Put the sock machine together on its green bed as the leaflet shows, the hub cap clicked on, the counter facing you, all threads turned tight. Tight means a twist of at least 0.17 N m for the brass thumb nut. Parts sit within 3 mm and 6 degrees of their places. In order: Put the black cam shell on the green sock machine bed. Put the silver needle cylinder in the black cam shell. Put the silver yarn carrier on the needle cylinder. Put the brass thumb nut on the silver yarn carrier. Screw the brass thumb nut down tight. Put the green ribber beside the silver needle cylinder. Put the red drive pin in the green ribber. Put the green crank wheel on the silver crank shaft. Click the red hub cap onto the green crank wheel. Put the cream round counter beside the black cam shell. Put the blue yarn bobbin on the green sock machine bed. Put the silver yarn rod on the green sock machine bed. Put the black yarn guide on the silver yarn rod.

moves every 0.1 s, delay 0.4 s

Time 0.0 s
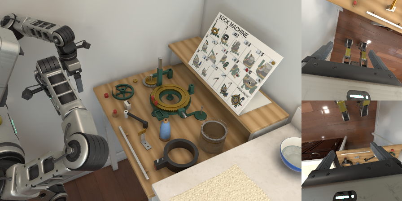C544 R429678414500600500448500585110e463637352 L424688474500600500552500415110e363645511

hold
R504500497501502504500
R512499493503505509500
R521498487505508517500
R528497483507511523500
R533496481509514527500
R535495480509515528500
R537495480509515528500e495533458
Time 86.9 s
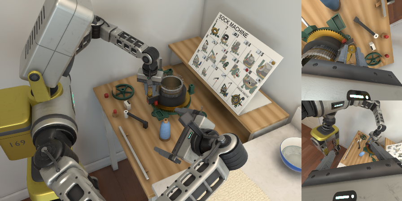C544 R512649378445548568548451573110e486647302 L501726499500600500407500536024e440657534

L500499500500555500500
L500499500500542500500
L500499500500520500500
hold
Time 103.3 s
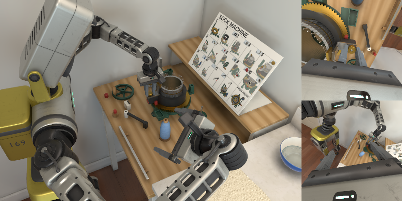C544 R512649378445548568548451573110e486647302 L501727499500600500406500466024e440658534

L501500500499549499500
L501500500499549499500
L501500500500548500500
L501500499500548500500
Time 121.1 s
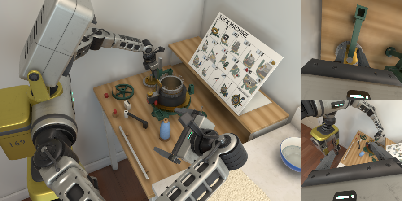C544 R512649378445548569548451573110e486647302 L510756567524597510540500408033e438672533

hold
hold
L500500500500500500500
hold
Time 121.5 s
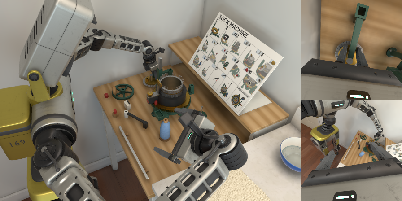C544 R512649378445548569548451573110e486647302 L510756567523597510540500408016e438673533

hold
L500489500
L500476500499497500500
L501459502498490499500
L500447502496482499500
Re500499500 L500441503495477499500e490473507
L500439502495475499500e493472505
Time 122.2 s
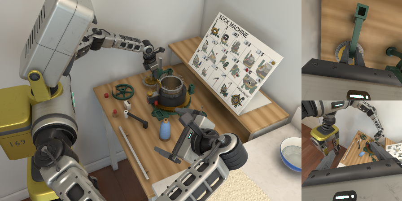C544 R512649379445548568548451573110e486647302 L510754567523597510540500408016e437672533

L500438501495474499500e496476503
L502437499495474500500e502478500
L504438496496475501500e508477497
L507440492497475502500e514477494
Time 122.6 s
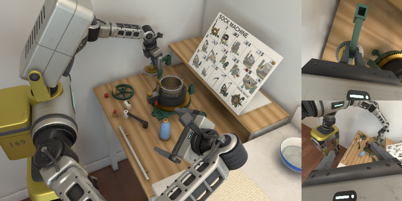C544 R512649378445548568548451573110e486647302 L509732568520597510564495424016e433663536

L511443485499475502500e518476491
L515447476501475502500e520475488
L517457465503475502500e519478487
L518468456503475501500
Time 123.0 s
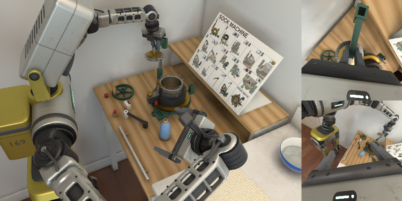C544 R512649379445548568548451573110e486646302 L510707567515598511588492454016e434653536

L516481449503474500500
L514490444502474499500
L511499443502476501500e520494486
L509505445502478503500e523496483
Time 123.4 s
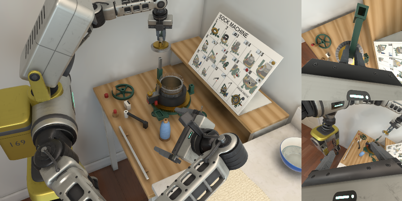C544 R512649378445548568548451573110e486647302 L516687555506598517599495491016e442643531

L508509452502483504500e523498482
L506510462501488504500e520502484
L503511478501493503500e512504490
L501512492e504505497
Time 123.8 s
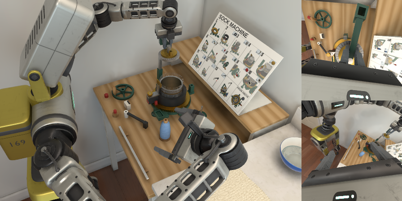C544 R512649378445548568548451573110e486646302 L521685531498598522596496528016e450639526

L500507499e501503500
L499500500e499500501
Le500499500
hold
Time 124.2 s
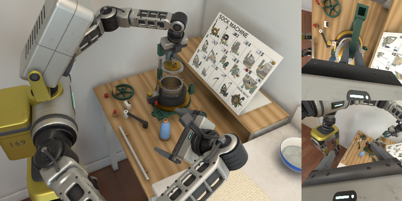C544 R512649378445548568548451573110e486647302 L523691517489597523590500543016e458640519

hold
hold
hold
hold
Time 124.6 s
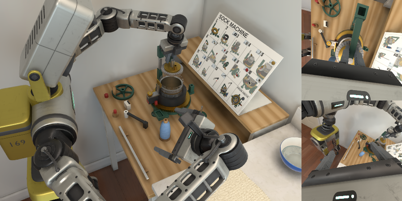C544 R512649378445548568548451573110e486646302 L523692517489597523590500543016e458641519

hold
hold
L499497499
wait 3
L500501499
L500504499
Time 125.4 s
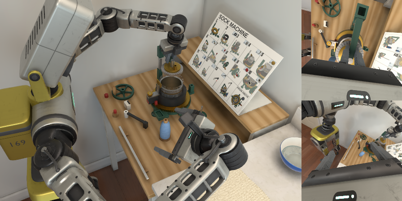C544 R512649378445548568548451573110e486647302 L523692517489597523590500543016e458641519

L499506499500499500500
L499505499
L500502499
L500499499
hold
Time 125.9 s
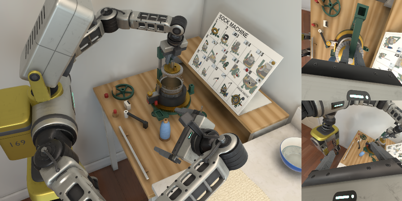C544 R512649378445548568548451573110e486647302 L523694517489597523590500543016e458642519

hold
L500505499
L500513499
L500517499
L500517499
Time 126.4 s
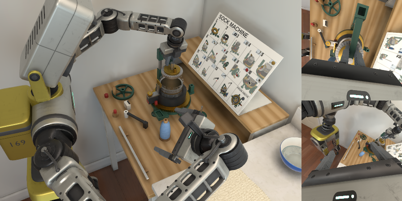C544 R512649378445548568548451573110e486647302 L523696517489597523590500543016e458643520

L500517499e500506501
L499516499e500505501
L499512499e499504501
L500508499e500504500
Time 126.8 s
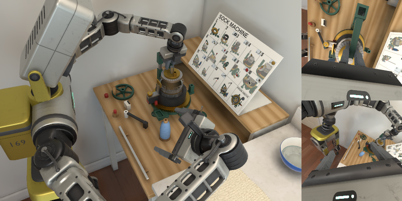C544 R512649379445548568548451573110e486647302 L523702517489597523590500543016e459645520

L500503499e500503500
Le499499500
hold
hold
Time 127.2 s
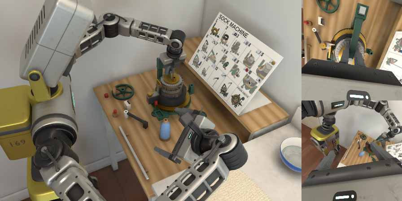C544 R512649378445548568548451573110e486646302 L523710517489597523590500543016e459648520

L500499500500500500511
hold
hold
hold
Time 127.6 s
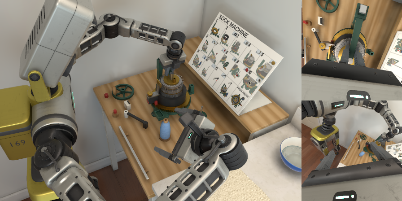C544 R512649378445548568548451573110e486647302 L523710517489597523590500543016e459649520

hold
L499501500
hold
hold
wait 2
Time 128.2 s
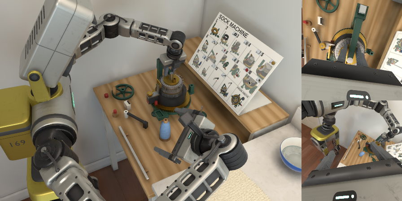C544 R512649378445548568548451573110e486647302 L523710517489597523590500543027e459649520

L501489499
L501478497499500500500
L499473495498502500500
L495476494495505501500
L485484491489512502500
L475492488483518503503e477498518
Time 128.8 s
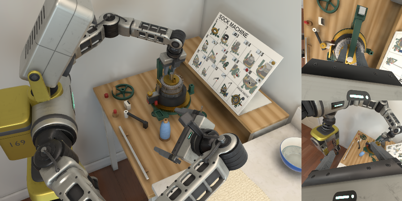C544 R512649378445548568548451573110e486647302 L523707517489597523590500543027e459648520

L466502486480522505500
L460512485480524507500
L456521485480525508500
L454526485479525509500
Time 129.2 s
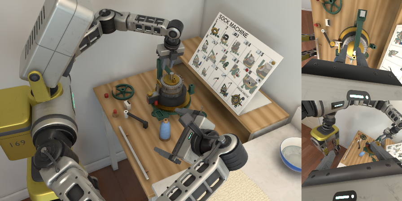C544 R512649378445548569548451573110e486647302 L519699513489599512595506531028e456645523

L452531486479525509500
L451534488480525509500e479517509
L452536490480525508500
L454538491480525507500
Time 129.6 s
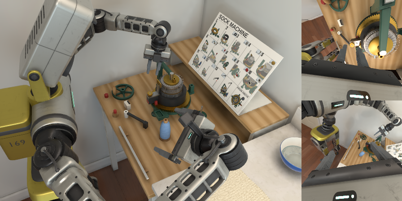C544 R512649378445548569548451573110e486646302 L501704507479597489598520491030e444649531

L456540492480525506500
L459542494480525505500
L466542495482524504500
L473540497484522503500
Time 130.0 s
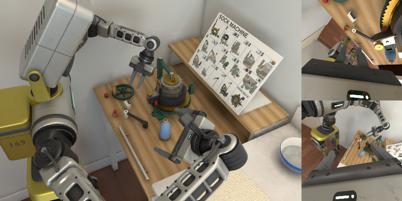C544 R512649378445548569548451573110e486647302 L480720503459587473583523449030e435657536

L481532498487517501500
L488522499492511500500
L495511500496506500500
hold
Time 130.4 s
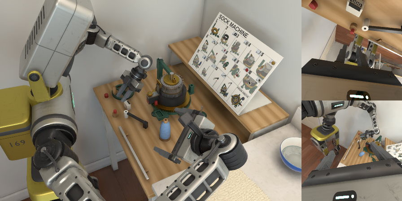C544 R512649378445548569548451573110e486647302 L463738501441574468556509418030e432667536

hold
hold
hold
hold
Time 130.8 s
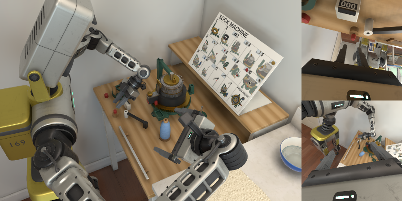C544 R512649378445548568548451573110e486647302 L458746500436570469543500410030e433672535

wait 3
L498508500e503499499
L496515499
L495517498
L494516497
L494514497
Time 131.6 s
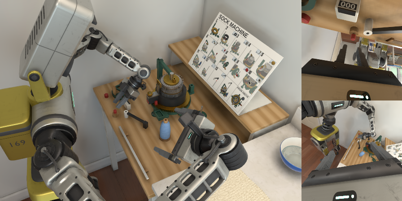C544 R512649378445548568548451573110e486647302 L459746500436570469543500410030e433672535

L495512498
L497508499
hold
hold
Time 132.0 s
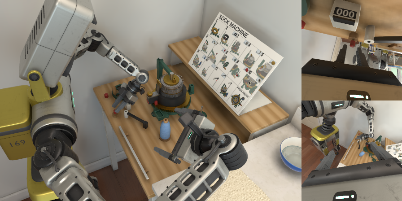C544 R512649378445548568548451573110e486646302 L456754499436570469543500410030e434674534

L500500500500500499470
hold
hold
hold
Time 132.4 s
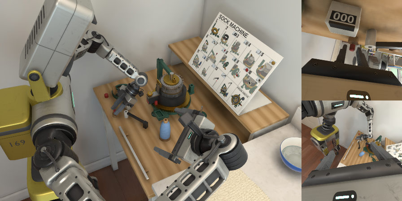C544 R512649378445548568548451573110e486646302 L455756499436570469543500410030e434676533

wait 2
L501488500
L502476500501499501500
L509469499501493501500
L517464497501485502500
L526458497503479503500
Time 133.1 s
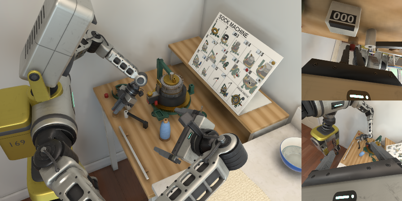C544 R512649378445548569548451573110e486646302 L455756499436571469543499410014e434676534

L534454497504475504500
L538454498505474503500e503481502
L540455499505475502500
L543457499504476501500
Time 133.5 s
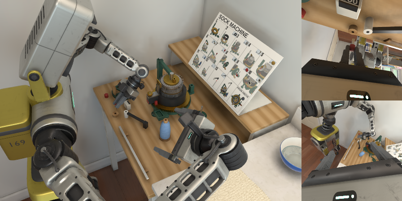C544 R512649378445548569548451573110e486646302 L459743499439570463553502415014e431671536

L545459500503475499500
L548462501502474498500
L551464501500473497500
L554468503499472496500
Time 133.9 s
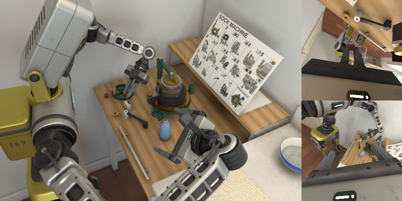C544 R512649378445548568548451573110e486647302 L475723497454572448581510442014e432663537

L557471505499470496500e511491495
L559475506499469495500e511491495
L558478507499469495500e510492495
L551483508499473495500e510493495
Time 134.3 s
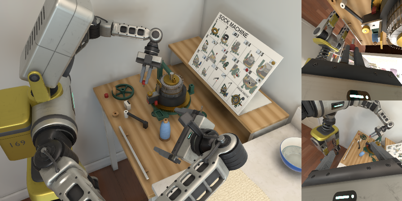C544 R512649378445548568548451573110e486647302 L496706497478574436597509477014e436659535

L541488508500478496500
L524501505500487498500
L510509502500495499500
L502509500
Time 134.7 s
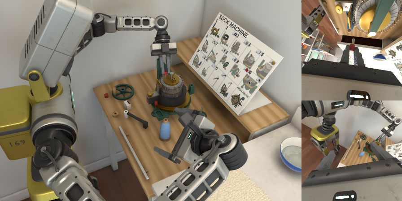C544 R512649378445548569548451573110e486646302 L521694499513573433597503523014e442655533

L500504500501500499500
hold
L499501500500500500500
hold
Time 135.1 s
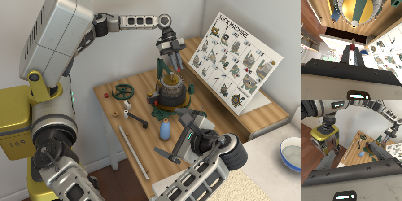C544 R512649378445548569548451573110e486647302 L533693501530571437590500543014e445655531

L500500500
hold
hold
L496506502
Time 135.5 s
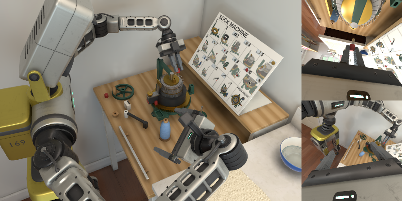C544 R512649378445548569548451573110e486647302 L533694501531571437590499543014e444655531

L493512504
L492513505
L493511505
L496509503
L499506501
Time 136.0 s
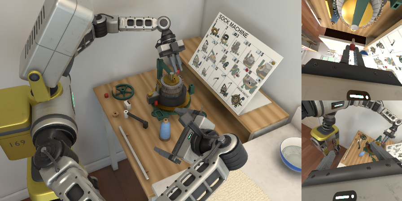C544 R512649378445548569548451573110e486647302 L532696501530572437590499543014e444655532

L500505500
L500505500
hold
hold
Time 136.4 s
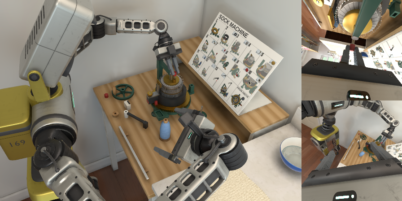C544 R512649378445548568548451573110e486647302 L530700503531571437590499543014e441658533

hold
L500505500
L500510500
L500510500
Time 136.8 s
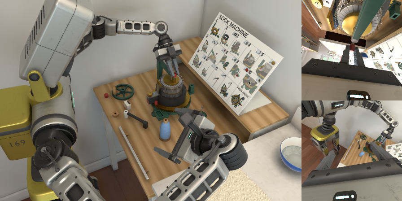C544 R512649378445548568548451573110e486647302 L530702503530571437590499543014e441658533

L500507500
hold
hold
hold
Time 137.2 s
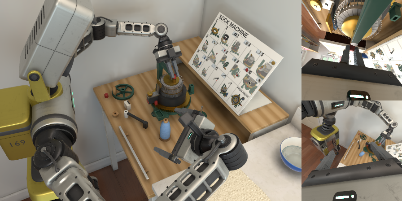C544 R512649378445548568548451573110e486647302 L530705503530571437590500543014e441659533

L500501500500500500513
hold
hold
hold
hold
